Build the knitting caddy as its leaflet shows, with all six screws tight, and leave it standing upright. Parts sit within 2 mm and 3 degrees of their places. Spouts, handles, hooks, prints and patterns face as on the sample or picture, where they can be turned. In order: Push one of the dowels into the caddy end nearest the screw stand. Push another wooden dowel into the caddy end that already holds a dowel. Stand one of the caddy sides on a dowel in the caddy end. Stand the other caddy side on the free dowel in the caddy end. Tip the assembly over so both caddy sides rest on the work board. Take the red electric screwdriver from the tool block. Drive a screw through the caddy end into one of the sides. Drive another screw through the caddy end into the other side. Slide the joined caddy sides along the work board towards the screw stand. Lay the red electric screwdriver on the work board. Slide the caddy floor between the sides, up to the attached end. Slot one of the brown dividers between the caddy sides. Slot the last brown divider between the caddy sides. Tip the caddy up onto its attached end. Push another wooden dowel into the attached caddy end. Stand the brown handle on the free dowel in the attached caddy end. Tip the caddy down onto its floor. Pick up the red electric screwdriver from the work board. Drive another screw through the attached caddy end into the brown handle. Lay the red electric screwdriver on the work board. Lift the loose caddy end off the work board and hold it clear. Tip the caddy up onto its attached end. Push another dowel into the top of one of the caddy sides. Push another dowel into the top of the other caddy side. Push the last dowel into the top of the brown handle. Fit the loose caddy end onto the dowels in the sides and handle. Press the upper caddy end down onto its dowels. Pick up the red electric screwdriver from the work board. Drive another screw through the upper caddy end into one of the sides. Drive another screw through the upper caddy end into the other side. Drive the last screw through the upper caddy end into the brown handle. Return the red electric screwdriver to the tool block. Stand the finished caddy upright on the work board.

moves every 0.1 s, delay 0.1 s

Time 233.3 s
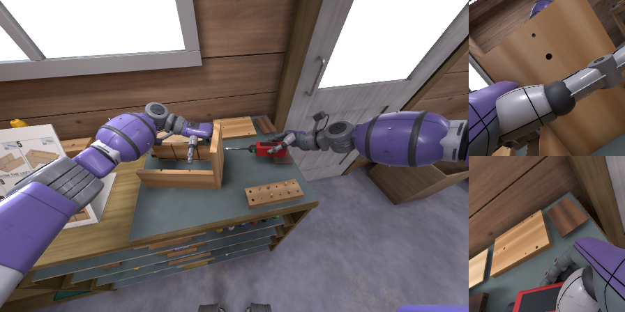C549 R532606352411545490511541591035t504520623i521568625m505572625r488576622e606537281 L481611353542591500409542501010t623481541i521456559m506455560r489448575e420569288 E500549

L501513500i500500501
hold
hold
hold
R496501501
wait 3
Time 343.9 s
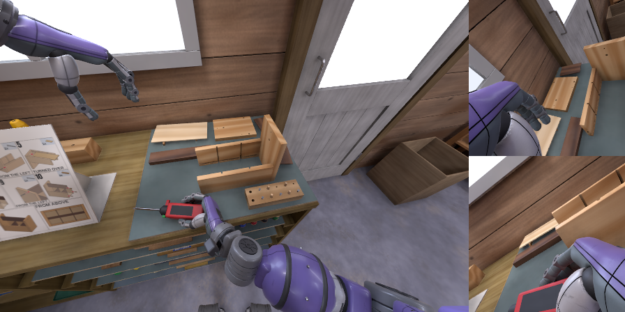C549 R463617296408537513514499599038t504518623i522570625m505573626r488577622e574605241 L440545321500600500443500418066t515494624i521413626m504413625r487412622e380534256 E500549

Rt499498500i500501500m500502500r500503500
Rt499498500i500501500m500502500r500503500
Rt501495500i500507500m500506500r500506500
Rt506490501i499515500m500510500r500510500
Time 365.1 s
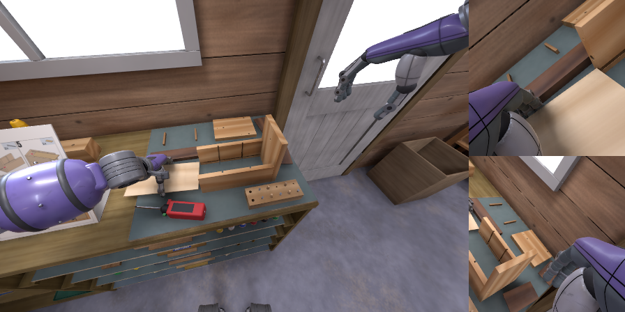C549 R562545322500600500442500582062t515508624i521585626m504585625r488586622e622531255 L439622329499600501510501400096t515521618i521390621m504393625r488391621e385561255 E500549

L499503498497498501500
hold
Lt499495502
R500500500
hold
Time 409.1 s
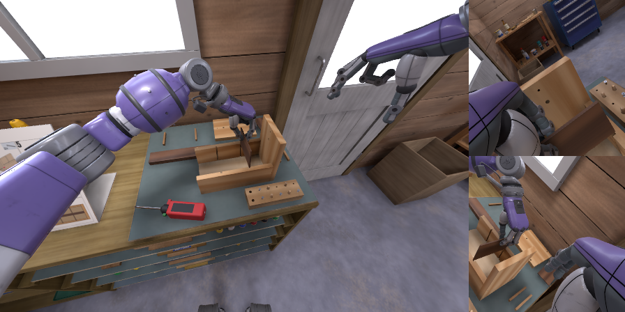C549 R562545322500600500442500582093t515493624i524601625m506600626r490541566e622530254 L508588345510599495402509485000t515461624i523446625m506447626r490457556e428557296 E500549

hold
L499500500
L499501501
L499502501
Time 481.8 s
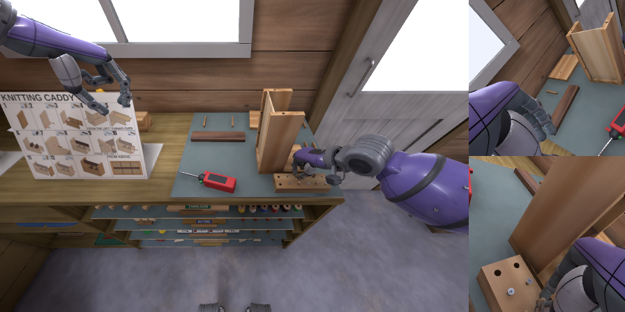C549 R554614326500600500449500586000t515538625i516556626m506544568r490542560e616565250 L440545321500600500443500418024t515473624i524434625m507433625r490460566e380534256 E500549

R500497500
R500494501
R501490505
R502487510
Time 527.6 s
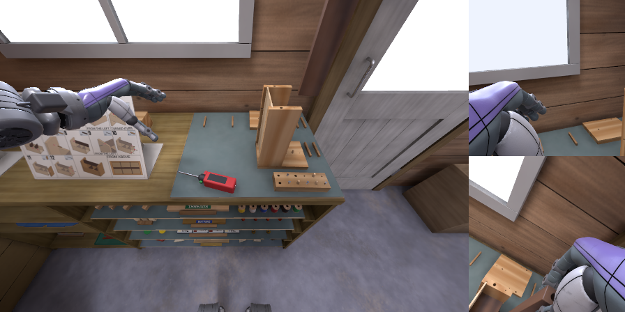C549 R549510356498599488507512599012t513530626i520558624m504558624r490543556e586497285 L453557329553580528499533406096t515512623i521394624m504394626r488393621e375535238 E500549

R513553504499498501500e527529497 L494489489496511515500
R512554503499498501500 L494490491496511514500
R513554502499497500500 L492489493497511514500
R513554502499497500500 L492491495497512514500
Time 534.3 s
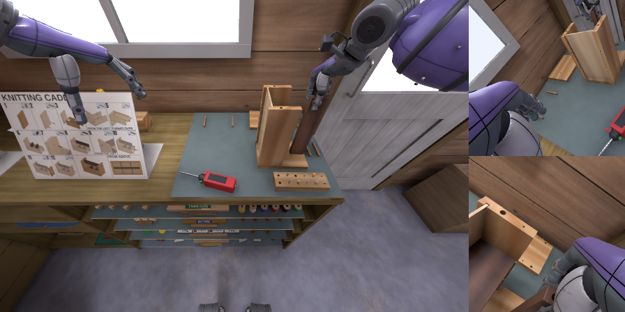C549 R559567359497599486501514599012t513529626i520557624m504557623r490543556e605525281 L440545321500600500443500418096t515512623i521394624m504394626r488393621e380533256 E500549

hold
hold
hold
hold
hold
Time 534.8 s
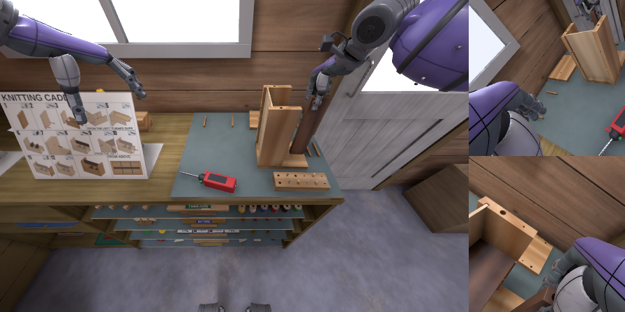C549 R559567359497599486501514599012t513529626i520557624m504557623r490543556e605525281 L440545321500600500443500418096t515512623i521394624m504394626r488393621e380533256 E500549

hold
hold
hold
hold
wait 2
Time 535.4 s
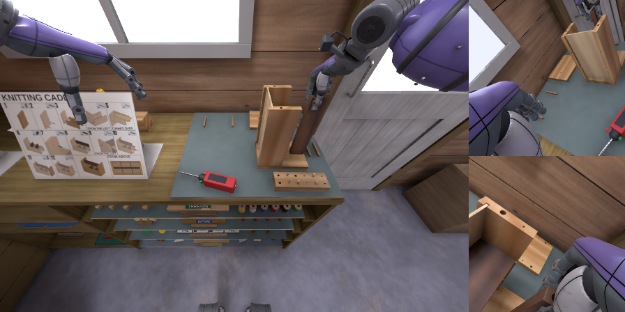C549 R559567359497599486501514599012t513529626i520557624m504557623r490543556e605525281 L440545321500600500443500418096t515512623i521394624m504394626r488393621e380533256 E500549

R500511500
R500513500
R500515499
R499516499
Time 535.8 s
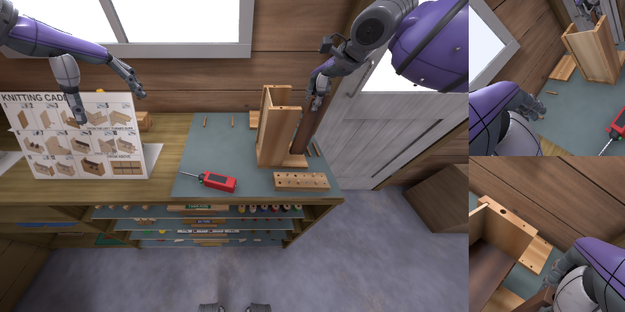C549 R559568359497599486501514599012t512529626i520556624m504556622r490543556e605526281 L440545321500600500443500418096t515512623i521394624m504394626r488393621e380533256 E500549

R500516499
R500515499
hold
hold
hold
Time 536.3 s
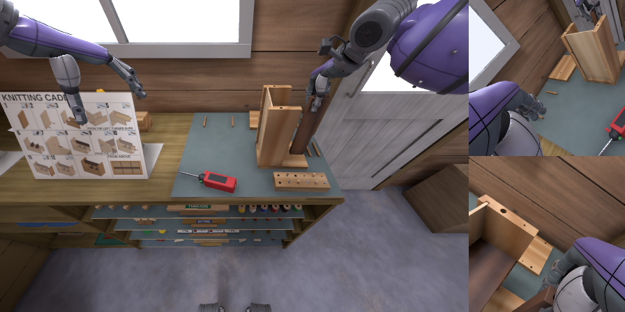C549 R559568360497599487501513599012t512528626i520555623m504555621r490543556e605526281 L440545321500600500443500418096t515512623i521394624m504394626r488393621e380534257 E500549

R500513499t501514497i500495498m500495498
R500510499t500502500i500499500m500499500
R500507500499499500500t500499500i500501500m500501500
R500503500t500499499i500502500m500502500e500498500
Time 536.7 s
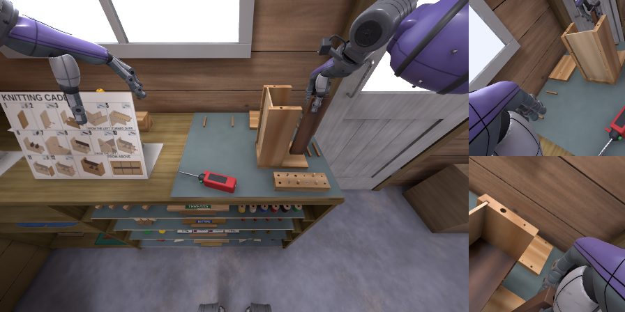C549 R559569359498599486501514599014t512526626i520556623m504555621r490543556e605526281 L440545321500600500443500418096t515512623i521394624m504394626r488393621e380533256 E500549

R500499500t500499499i500502500m500503500e501495498
R500497500t500498499i500503500m500503500
Rt501493499i500510501m500509502r500499503
Rt502495499i502512502m501511503r500498506
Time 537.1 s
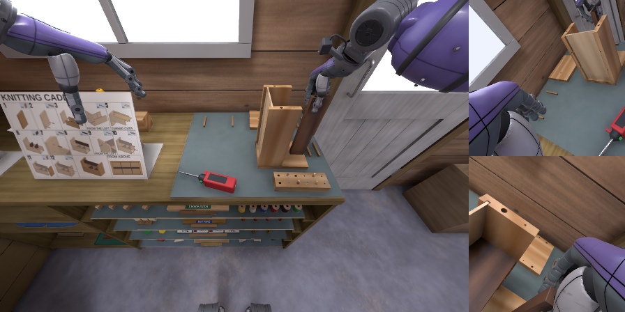C549 R559568359497599486500514599022t512523625i520560623m504560621r490543557e605525281 L440545321500600500443500418096t515512623i521394624m504394626r488393621e380533256 E500549

Rt502498499m501509503r500497507
Rt502502499i503504501m502505502r500498506
Rt501503500i502501501r500498504
Rt501502500i501501500m501502501r500500503
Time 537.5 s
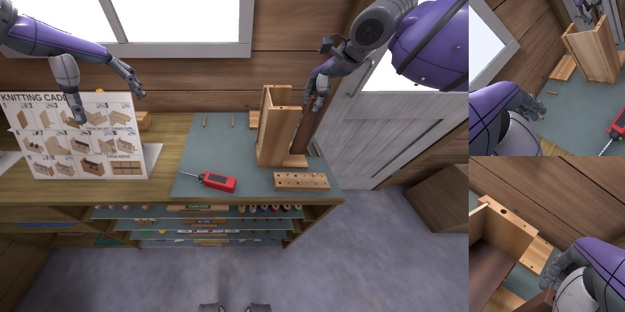C549 R559568359497599486500514599032t514522624i523569625m506569625r490540563e605525281 L440545321500600500443500418096t515512623i521394624m504394626r488393621e380533256 E500549

R501502500r500500503
Rr500500504
Rr500500504
Rr500501504
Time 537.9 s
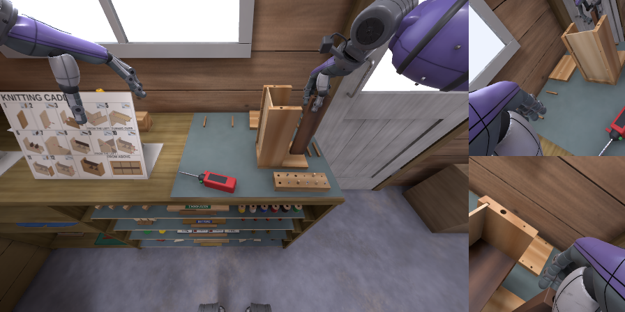C549 R559568359498599486500514599032t515523624i523570625m506570625r490539565e605525281 L440545321500600500443500418096t515512623i521394624m504394626r488393621e380533256 E500549

Rr500501504
hold
hold
hold
hold
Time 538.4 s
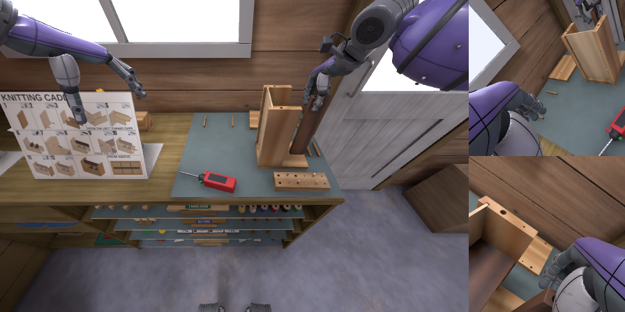C549 R559568359498599486500514599032t515523624i523570625m506570625r490540566e605525281 L440545321500600500443500418096t515512623i521394624m504394626r488393621e380533256 E500549

Rr499501503
hold
hold
hold
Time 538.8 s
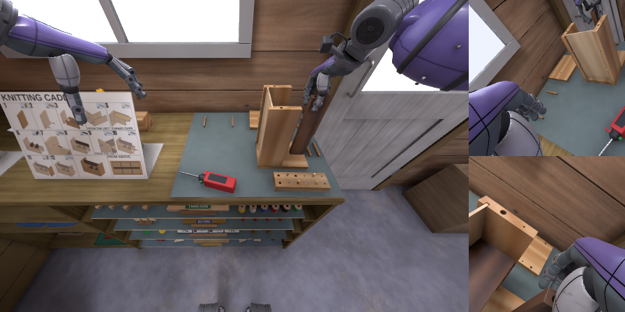C549 R559568359498599486500514599032t515523624i523570625m506570625r490540566e605525281 L440545321500600500443500418096t515512623i521394624m504394626r488393621e380533256 E500549

Rr500501503
hold
R500500500
R500495500
R500485500
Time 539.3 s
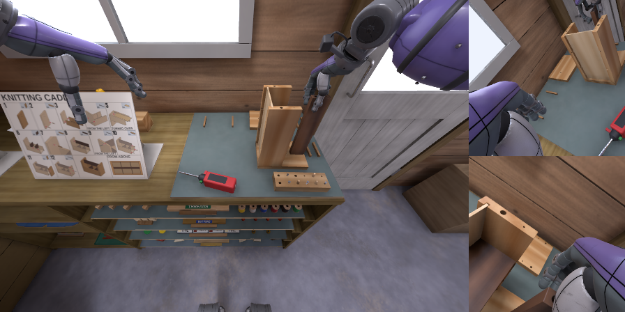C549 R559567359498599486500514599032t515523624i523570625m506570625r490541568e605524281 L440545321500600500443500418096t515512623i521394624m504394626r488393621e380533256 E500549

R500475500r500499499
R500472497501500500500r500499498
R500475495503500499500
R499482490506501499500
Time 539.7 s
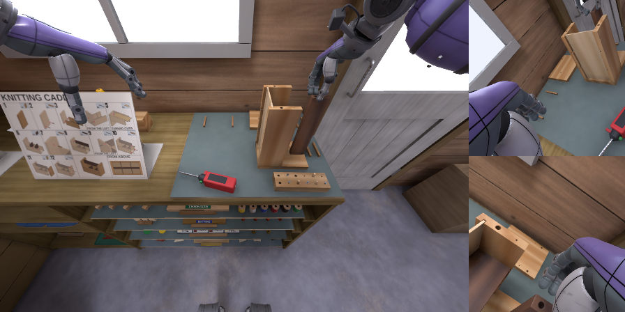C549 R559556358498599488501512599032t515523624i523570625m506570625r490540567e605521280 L440545321500600500443500418096t515512623i521394624m504394626r488393621e380533256 E500549

R499490486508501499500
R500496486508500499500
R500499490506500499500
R500501494503500499500
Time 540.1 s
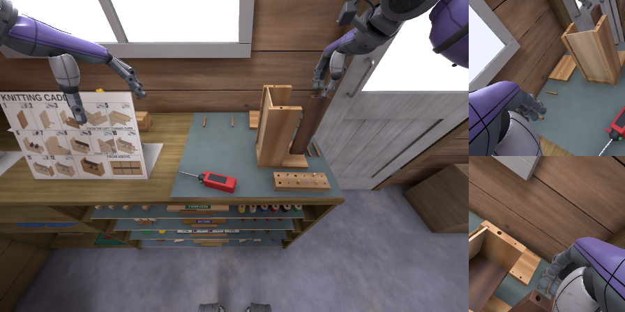C549 R559553353500600499501501600032t515523624i523570625m506570625r490540567e609521275 L440545321500600500443500418096t515512623i521394624m504394626r488393621e380533256 E500549

hold
hold
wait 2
R500501501t500504500i500498500m500496500
R500503502t500505500i500496500m500495500
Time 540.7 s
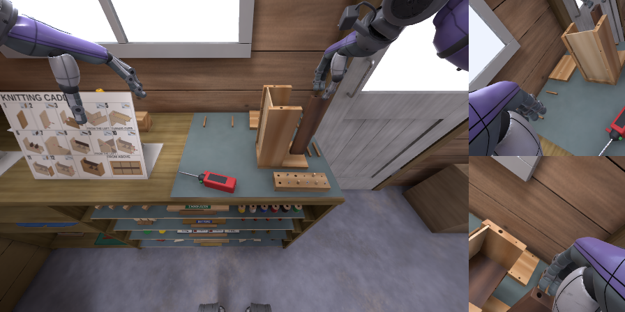C549 R559553353500600500501500600032t515523624i523570625m506570625r490540567e610521275 L440545321500600500443500418096t515512623i521394624m504394626r488393621e380533256 E500549

R500506502m500495500
R500507502t500504500i500496500m500495500
R500508502t500504500i500496500
R500509501
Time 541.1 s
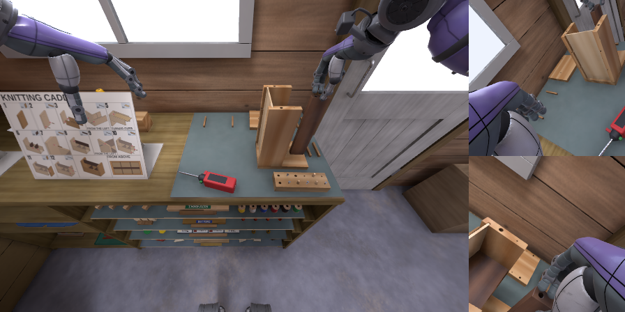C549 R559556354500600500501500600021t515528624i523565625m506564625r490540567e610522275 L440545321500600500443500418096t515512623i521394624m504394626r488393621e380533256 E500549

R500510500t500503499i500499500m500498499r500500499
R500510500t501510497i500497499m500495498r500500497e501501499
R500513500t502515495i499494498m500493497e501501499
R501516499t501514496r500500497
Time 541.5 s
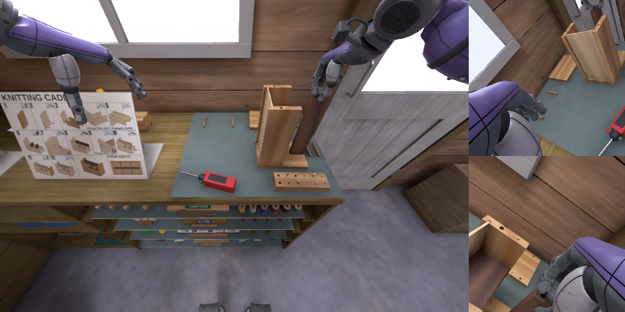C549 R559557355500600502501498600009t515536623i523561624m506559624r490540565e610523275 L440545321500600500443500418096t515512623i521394624m504394626r488393621e380534256 E500549

R501516498t501508498r500500497
Rt500502500i500498501m500499500
R501515497t499486505i501504504m500507504r500500503
Ri502505504m500509504
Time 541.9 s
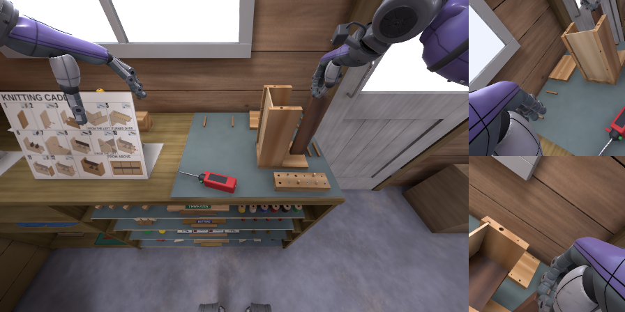C549 R559558355499600503501497600000t516545620i522558622m506555622r490540562e610523275 L440545321500600500443500418096t515512623i521394624m504394626r488393621e380533256 E500549

R501516497t499488503i502507504m500510504
Rm500509503
Ri502506503
Ri502506502m500506502
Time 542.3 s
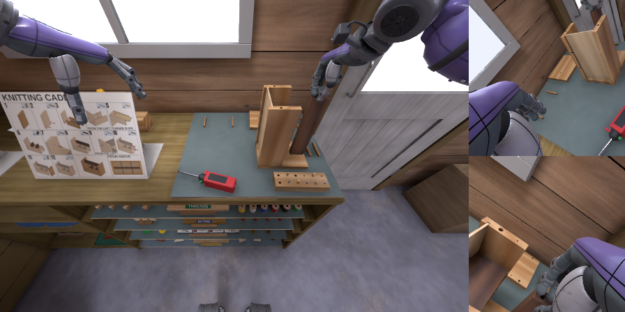C549 R559557355499600503502497600014t515532624i523561625m506562625r490540566e610523275 L440545321500600500443500418096t515512623i521394624m504394626r488393621e380534257 E500549

R501518499496500499500i502506502
hold
R501515499i502507502
R501510499m501504502
R500503499
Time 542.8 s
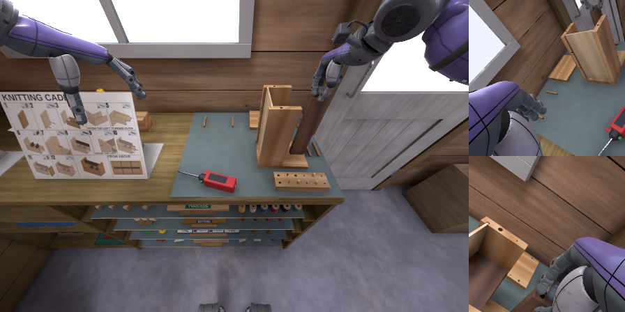C549 R559557355499600503502497600017t515531624i524562626m506565625r490540566e610523275 L440545321500600500443500418096t515512623i521394624m504394626r488393621e380533257 E500549

R500495499m500502502
R500490500i501505501
R500488500i499500499m500498499
R499492500i498496498m500496498
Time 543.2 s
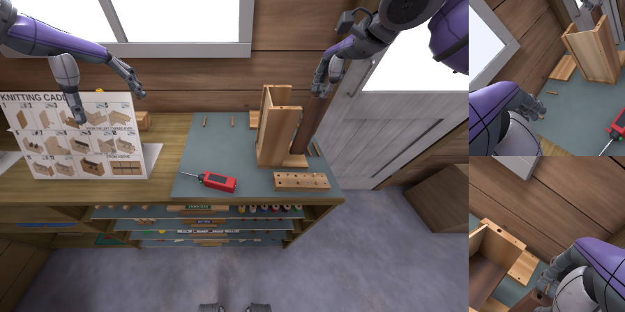C549 R559553354500600500502500600020t515531624i525567627m506566627r490540566e610521275 L440545321500600500443500418096t515512623i521394624m504394626r488393621e380533256 E500549

R500497500i499495498
hold
Ri500498500m500499500
hold
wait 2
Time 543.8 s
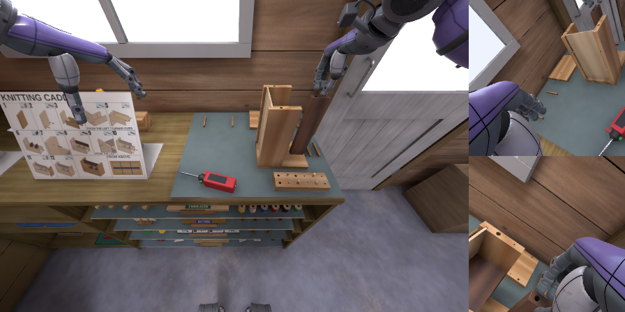C549 R559553354500600500502500600016t515531624i524562625m506563626r490540566e609521275 L440545321500600500443500418096t515512623i521394624m504394626r488393621e380533256 E500549

hold
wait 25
Re499511503
Re498519506 Le499497498
Re497522507
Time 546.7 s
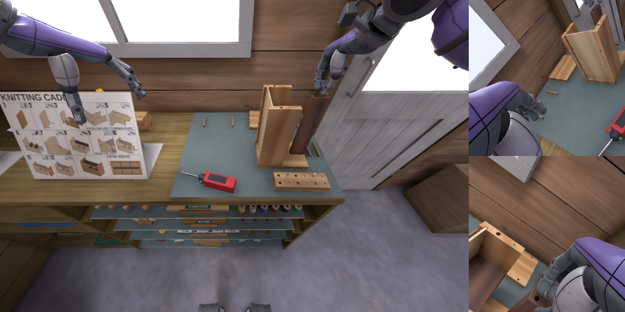C549 R559553354500600500502500600016t515531624i524562625m506563626r490540566e609525276 L440545321500600500443500418096t515512623i521394624m504394626r488393621e380533256 E500549

Re495521508
Re495523507
Re494521507
Re492521508
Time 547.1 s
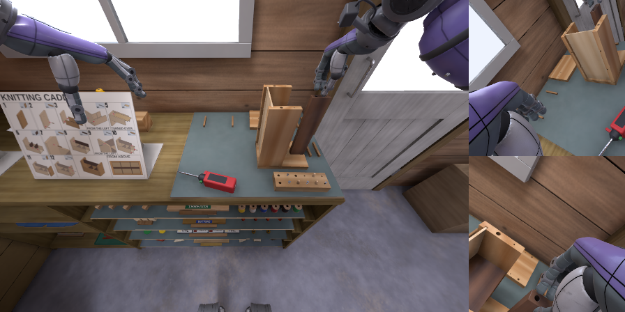C549 R559553354500600500501500600016t515531624i524562625m506563626r490540566e607534279 L440545321500600500443500418096t515512623i521394624m504394626r488393621e380533256 E500549

Re490525508
Re489524508
R500499500t500495500i500505500m500505500e490519507
R500496498500500501500t500490500i500511500m500510500e496508503
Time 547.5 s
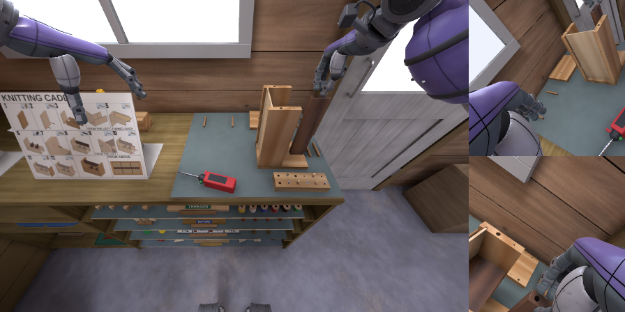C549 R559553354500600500501500600017t515530624i524563625m506563626r490540566e603544282 L440545321500600500443500418096t515512623i521394624m504394626r488393621e380533256 E500549

R500492495501501504500t500490500m500510500e502502498
R501491490501501508500
R502493485501501512500
R502497481502501516500
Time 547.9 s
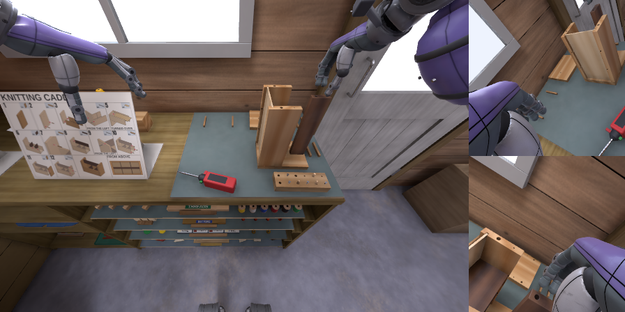C549 R559549350489599502503499600037t515521624i524573625m506573626r490540566e606545279 L440545321500600500443500418096t515512623i521394624m504394626r488393621e380533256 E500549

R502500479502501518500
R502501478502501519500
R502501479502501518500
R502501479502502518500
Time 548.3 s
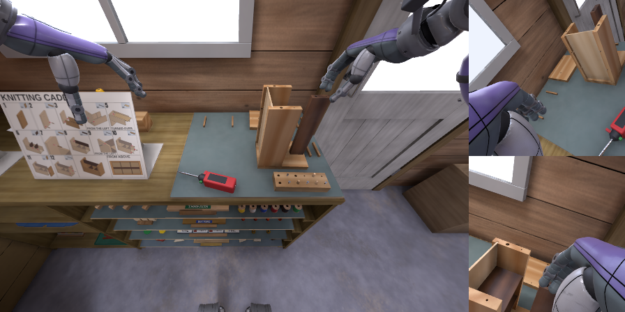C549 R559549341463593505505496600037t515521624i524573625m506573626r490540566e614549266 L440545321500600500443500418096t515512623i521394624m504394626r488393621e380533256 E500549

R501501479502502518500
R502502478502501519500
R502502480502501517500
R501501483502501514500
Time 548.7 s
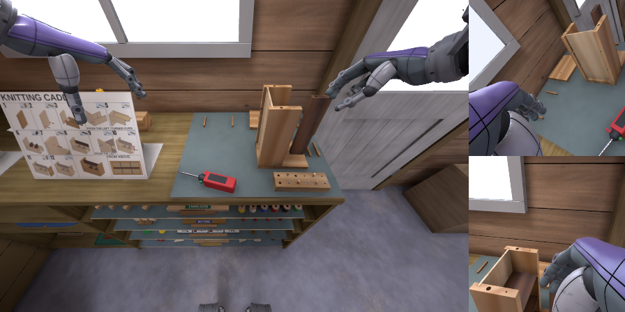C549 R559549332440579509509495599037t515521624i524573625m506573626r490540566e622549248 L440545321500600500443500418096t515512623i521394624m504394626r488393621e380533256 E500549

R500502486501501512500e510487466
R499502487501500513500e505498472
R499504488501500515500e499521478
R501508489502501517500e491543482
